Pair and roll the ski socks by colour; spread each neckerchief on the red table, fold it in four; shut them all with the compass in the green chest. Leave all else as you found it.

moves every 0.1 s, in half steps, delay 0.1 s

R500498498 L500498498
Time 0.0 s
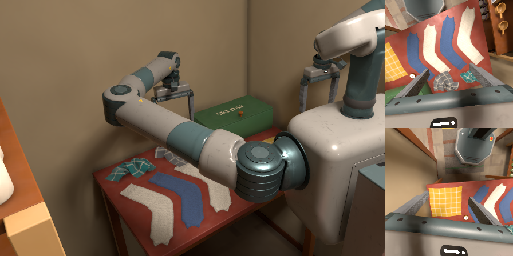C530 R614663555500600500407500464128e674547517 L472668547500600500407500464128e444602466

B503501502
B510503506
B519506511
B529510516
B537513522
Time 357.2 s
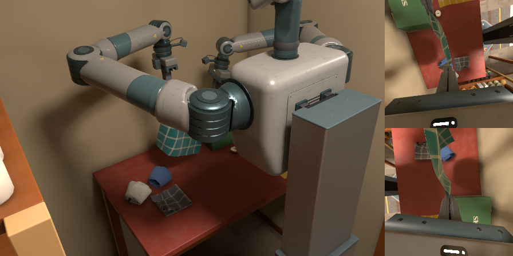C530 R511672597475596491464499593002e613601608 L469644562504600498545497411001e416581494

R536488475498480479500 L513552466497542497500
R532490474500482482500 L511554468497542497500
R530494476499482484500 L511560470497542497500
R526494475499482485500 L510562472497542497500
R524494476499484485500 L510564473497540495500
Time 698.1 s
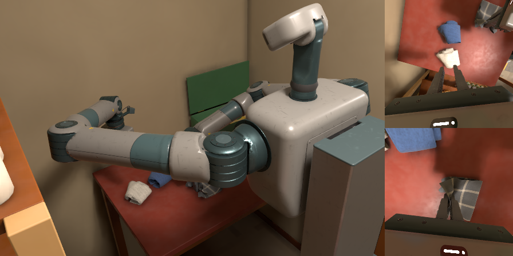C530 R489744539501600501583498556008e562651571 L420700534506600504586497448030e409617447

R506464501
R508458502500500498500
R509454504
R513452505503500495500e494468507
R513452507503500495500e492464507
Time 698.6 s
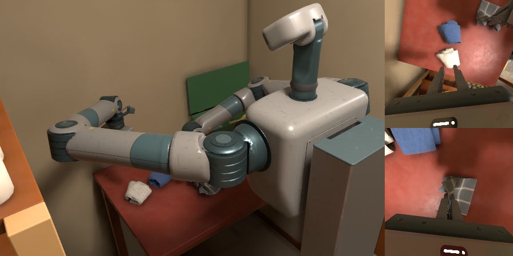C530 R490738539502600502583497556007e563648573 L420700534506600504586497448030e409617447

R513456507503500495500
R513462505503500495500
R509474504
hold
R504494501
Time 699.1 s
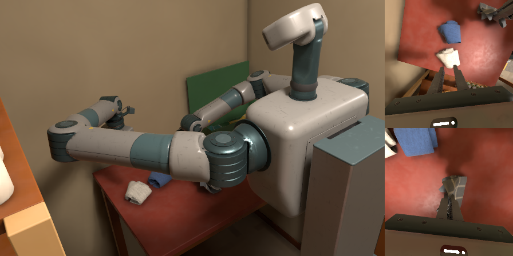C530 R492730541505600504583493556007e562641575 L420700534506600504586497448030e409617447

hold
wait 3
R508480502
R511462506 L505498497
R514442509500498500500
R518432510500498498500 L507496495500498500500
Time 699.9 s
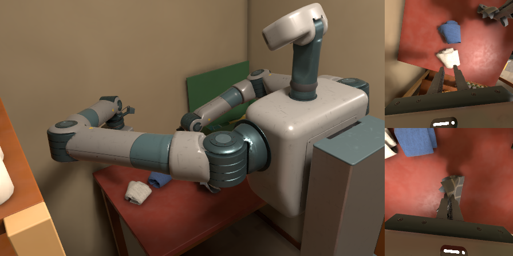C530 R493728541506600504583493556007e563639575 L420700534506600504586497448030e409617447

R520426512 L505496495
R521422515501498496500 L506496493500496500503
R522422521501496496500 L508498491
R523420527503496497500 L512498490500496500500
R522418540505496497500 L517498489500496502503
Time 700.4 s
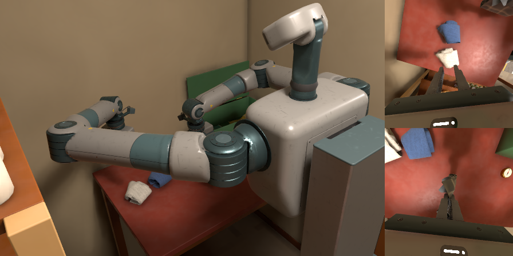C530 R496713544507600505582492557007e566630579 L420700533506600504586497450033e408617446

R522416552505496497500 L521496488498494502508
R519416562505494497500 L528496486498492502500
R520422570507492497500 L532496484498492502508
R518430576506492499500 L536496483498490502500
R518440580508492500500e534454512 L539494482496490501508
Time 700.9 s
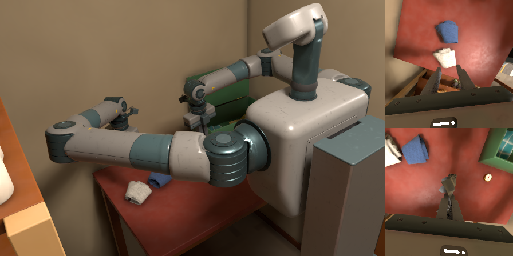C530 R500696555508599508579488560007e572619582 L424700531505600503589497454049e408617445

R520452586509492498500 L543494481496488499500
R523462593511492498500e519476506 L545494479496490499510e503492507
R525468604511492498500e535478510 L548494478496488501500
R523472611511492498500 L550494478496488501509
R523476620513490499500 L552494478496488501500
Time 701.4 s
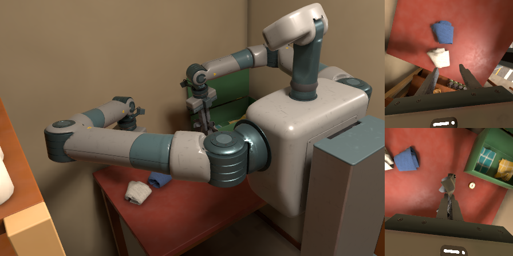C530 R503687571509599514576484563007e579611584 L431699527504600502592497460067e408615445

R523478622513490499500 L552494478496488501509
R523484620513490499500 L550494478496488501500
R523488613511490498500 L550496478496488501509
R521492609511490498500 L547496480496490501500
R522494607510490500500 L547496480496490501507
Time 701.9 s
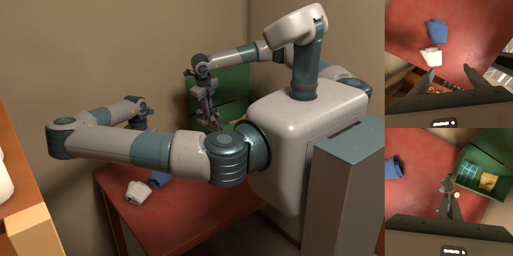C530 R507683597509597522571478567007e586609586 L442698523503600499595497469094e408614446

R520496605510492500500 L543494481495490503500
R519498602510492500500 L541494482495490503506
R518498598510492500500 L538496484496490501500
R517498592510492500500 L534496485498492502504
R516498579508492500500 L530496486498494500500
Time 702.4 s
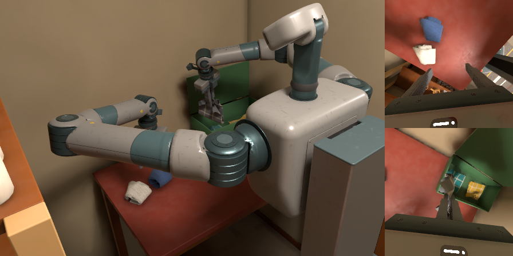C530 R510682617508596528567474570007e590609587 L450698519501600496597498476107e409613449

R513498564506494499500 L525496489498494500500
R508498541504496499500 L516496491498496500500
hold
hold
R502496498
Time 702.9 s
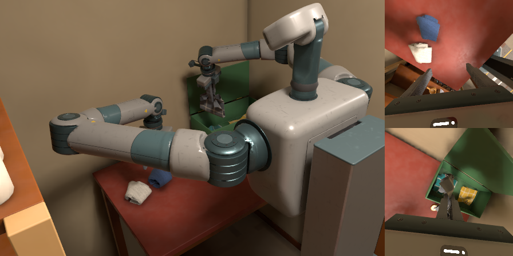C530 R513682632507594533563470571007e590610587 L455697517501600495598497480111e410613450

L502498498
hold
hold
hold
R501498496
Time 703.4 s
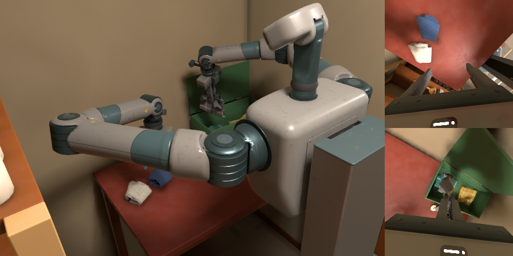C530 R513682632507594533563470571007e590610587 L455697517502600495598497480111e410613450

R499498496
hold
hold
R502498498
hold
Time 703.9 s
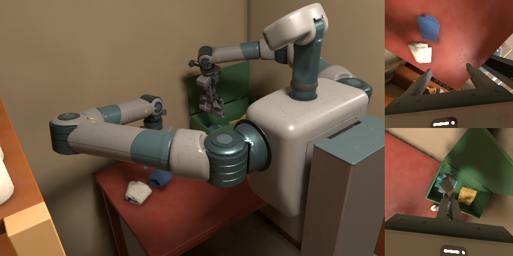C530 R512682632507594533563470571007e590610587 L455697517502600495598497480111e410613450

hold
B503501496
B510504486
B521509471
B531513457
B540516446
B545518439
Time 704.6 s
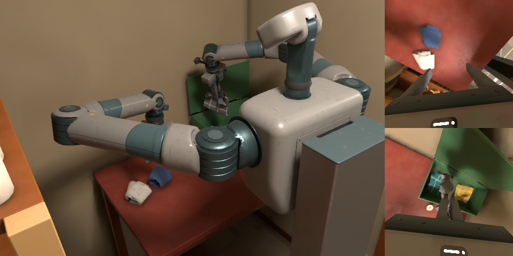C530 R521682639510594533568470566007e594610590 L455697530501600495596498473111e405613467

B547518436
B544517439
B539515446
B531512456
B521509470
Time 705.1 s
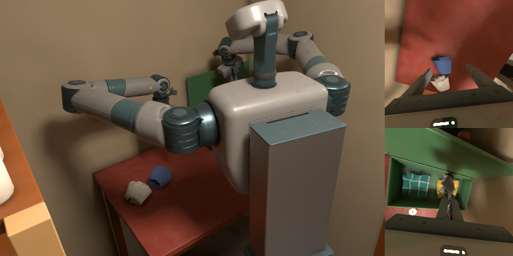C530 R544683660516594530580470552007e608610596 L458698565500600494589497455111e396613516

B510504486
hold
hold
hold
hold
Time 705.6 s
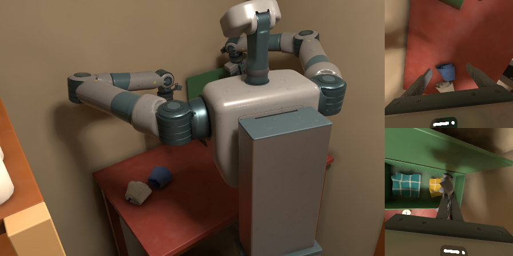C530 R554682665518594529584470546007e612610597 L462697576500600494586497448111e396613529

hold
hold
hold
hold
hold
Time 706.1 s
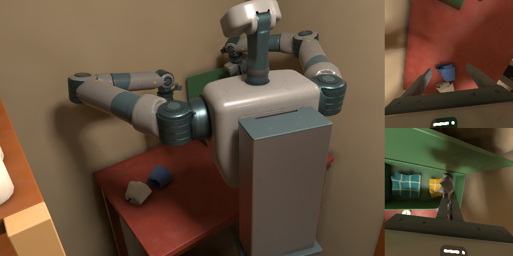C530 R554682666518594529584470546007e612610597 L462697577500600494586497448111e396613529

hold
hold
hold
hold
hold
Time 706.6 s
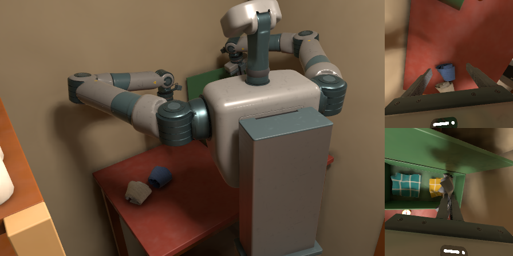C530 R554682665518594529584470546007e612610597 L462697577500600494586497448111e396613529

hold
hold
hold
hold
hold
hold
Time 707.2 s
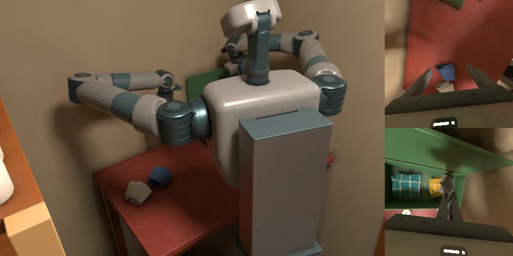C530 R554682665518594529584470546007e612610597 L462697577500600494586497448111e396613529

hold
R502516498
R502534500
R503556503
R503564503
R503572503
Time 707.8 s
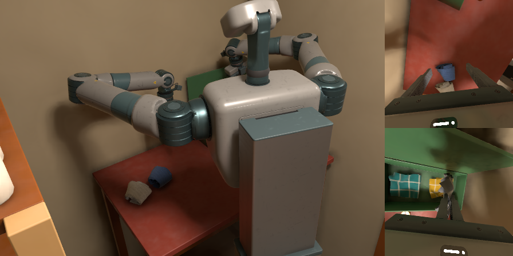C530 R554688666518594529584470546007e611612597 L462697577500600494586497448111e396613529

R502574502
R502574502
R502570500
R500564498
R498556498
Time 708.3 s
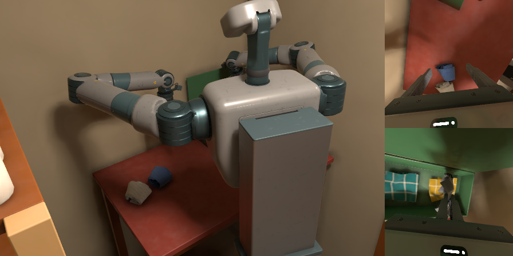C530 R554704667518594528584470546007e610621598 L462697577500600494586497448111e396613529

R497552495
R493552494
R490556492
R485560486500500502500
R477560483
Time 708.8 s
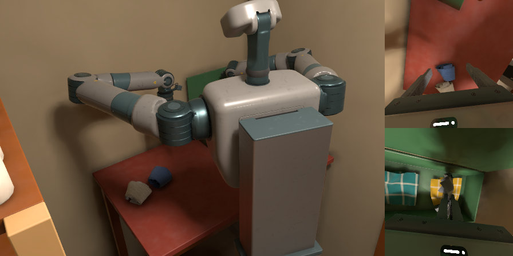C530 R553715666518594528584470546007e607628598 L462697577500600494586497448111e396613529

R470558479499500504500
R468550479
R468544479499500504500
R468536479
R468532479
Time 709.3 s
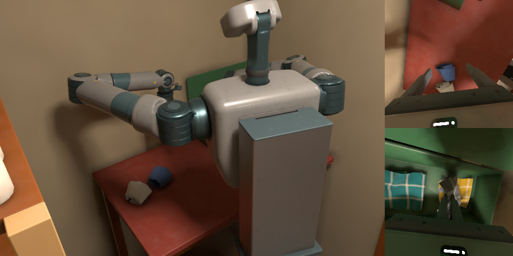C530 R547727663516595528584472546007e603635597 L461697577500600494586497448111e396613529

R468528479
R468526479498498502500
R466526476
R466526476497500503500
R468522479
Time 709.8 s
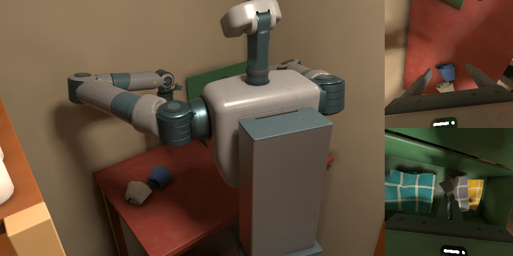C530 R540733658515595527584473547007e598639596 L461697577500600494586497448111e396613529

R471518482499500504500
R481510486
hold
hold
hold
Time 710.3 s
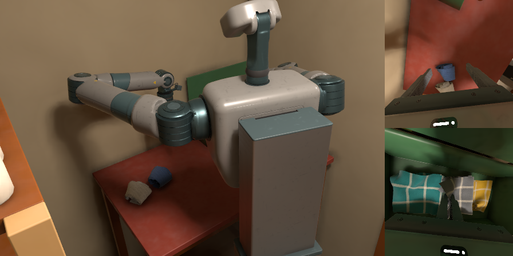C530 R535736656514596526585475547007e594642596 L461697577500600494586497448111e396613529

hold
hold
R500498498500500500510
R498496498500500502513
R495496495
R493494492498500502500
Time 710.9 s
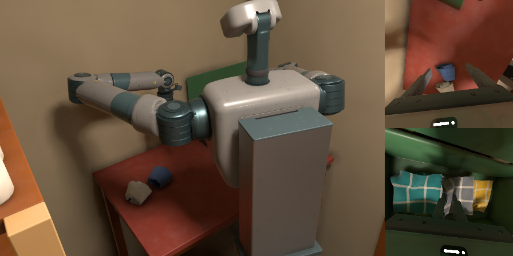C530 R535736656513596526585476547020e594642596 L461697577500600494586497448111e396613529

R488494489497500503500
R482494488497500503500
R475496482497500505500
R468496479497500505500
R464496476496500507500
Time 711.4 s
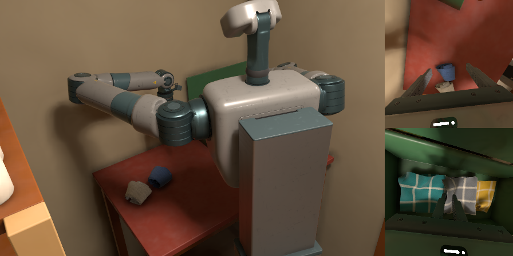C530 R531736653511597524585479548020e594642596 L461697577500600494586497448111e396613529

R464494476496500507500
R470494479494500507500
R477492483494498507505
R486482489494498507500
R492468490494500507505
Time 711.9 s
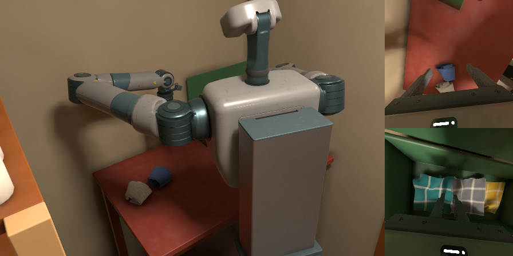C530 R524735649506598521586484549025e591642596 L461697577500600494586497448111e396613529

R497448493494500507500e511470506
R500432492492500507506
R501418494492500507500
R501414494491500504503
R501420494493500505500
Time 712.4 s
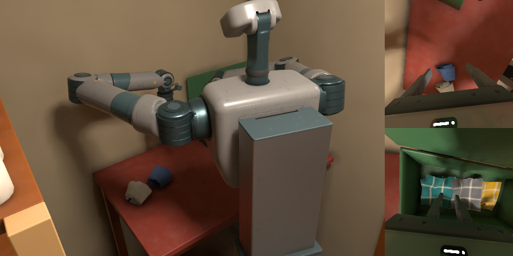C530 R524725648502599517586490549036e595636597 L461697577500600494586497448111e396613529

R501434494493500503500
R501456494
hold
hold
hold
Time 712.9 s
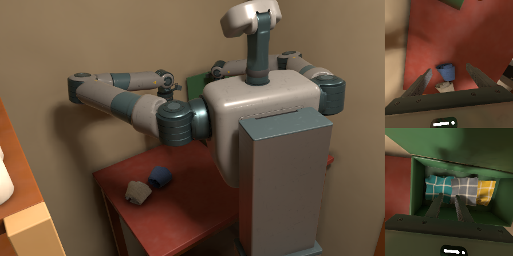C530 R524713648500599513587493550039e597630598 L461697577500600494586497448111e396613529

hold
R505486487500500500506 L497504493
R509474475502500502514 L490512488502500500503
R512460464 L486520481
R516456456502500502507 L482524478
R515460448 L481526475502502500500
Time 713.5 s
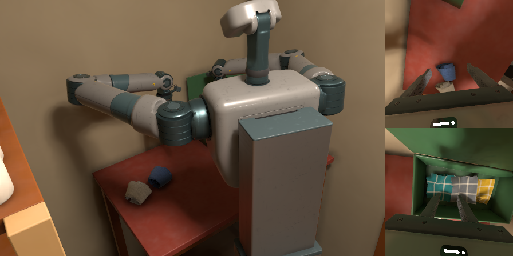C530 R525710645500599513587494550053e600628598 L460699576500600495586498448114e395614527

R519470443502500500504 L479530475502502500505
R521482433 L475532472
R525492424502500500504 L475534472502500498500
R530502410502500502500 L476534470504500499500
R531506402502500502500 L475534472504500499505
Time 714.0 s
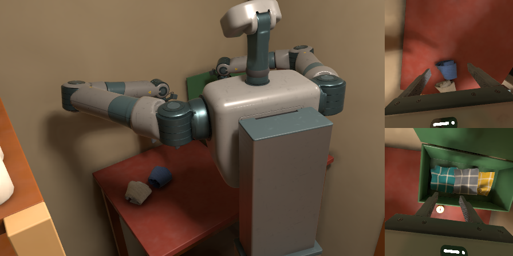C530 R528704633499599515587493550068e609625598 L455706570500600496585498448119e391618522

R531510404502500502500 L476532470
R527516414502498502500 L475532472502502500500
R523532429502498502500e530516492 L475532474
R519552443502500502500 L477532475502500500503
R514578452501500504500 L481528475502500500500
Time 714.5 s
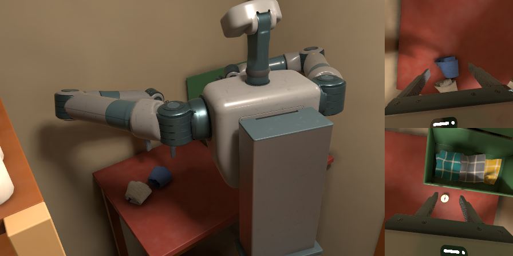C530 R534707615497598517586494550068e619627596 L450713565500600498585499447124e386622515

R511598459501500504500 L482524478
R511600468501500504500 L485520483
R510590473 L487516485502500500500
R508558483502500502500 L492510488
R504530489 L497504493
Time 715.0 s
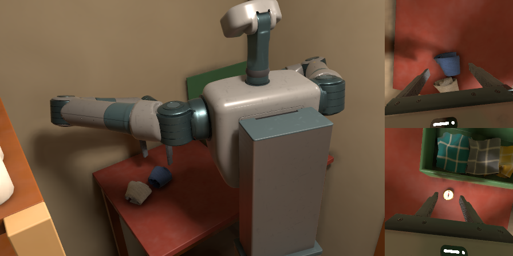C530 R536723608495598518587495550068e622638593 L446718561500600499585499447127e384625509

hold
hold
hold
R502514500
R503532503500500502500
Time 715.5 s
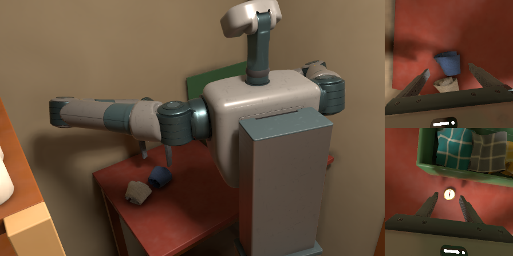C530 R536729606494598519587496550068e623641593 L446719560500600500585500447127e384625509

R503546503e497524495
R503550503e501524494
R504544501500498502500
R502538500500498502497
R502530500
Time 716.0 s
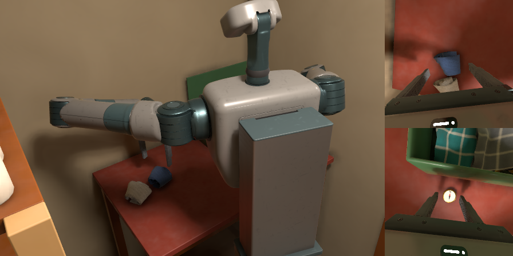C530 R537738607493598518586497550067e622645592 L446719560500600500585500447127e384625509

R502526500
R502520500
R502516500
hold
hold
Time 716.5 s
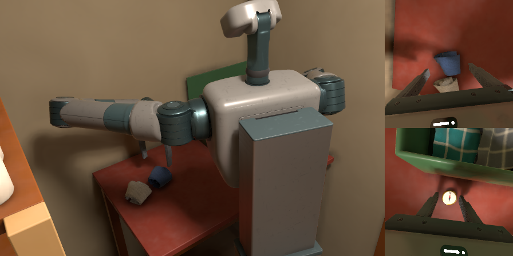C530 R537743607493598518586497551065e622648591 L446719560500600500585500447127e384625509

R500500498
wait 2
R502498498500500502496
hold
R502498498500500500496
hold
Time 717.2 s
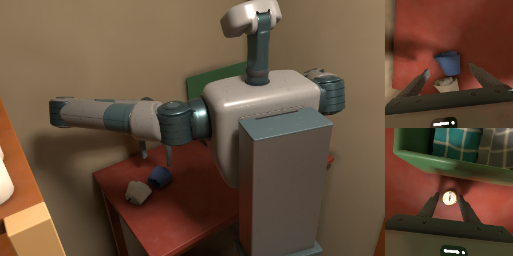C530 R537744607492598518586498551061e622649591 L445719560500600500585500447127e384625509

R500498498500500500496
hold
R500498498500500500496
hold
R502500498500500500496
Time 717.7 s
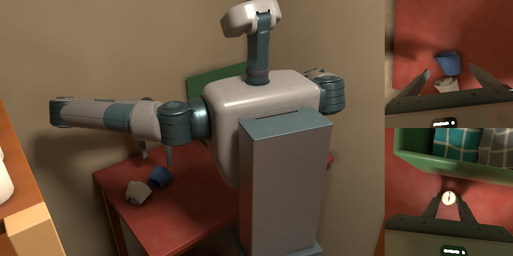C530 R537744607492598518586498551049e622649591 L445719560500600500585500447127e384625509

hold
R502498498500500500496
hold
R502498498500500500496
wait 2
R500484498
R500468498
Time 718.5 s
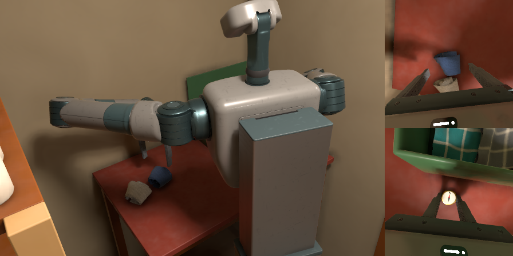C530 R537744607492598518586498551046e622649591 L446719560500600500585500447127e384625509

R500452500
R502444498500502498500
R504436501e496460511
R502432498498500498500
R502432500498500498500
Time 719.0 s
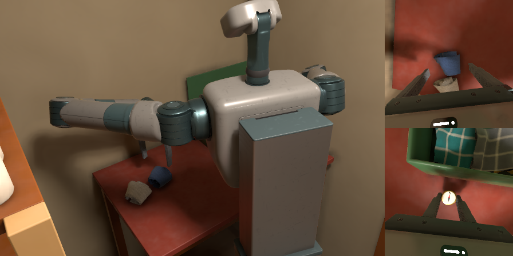C530 R537736607493598518586497550046e623644592 L446719560500600500585500447127e384625509

R502432498498500498500
R503430505499500496500
R505428507
R506426518499500496500
R509428524
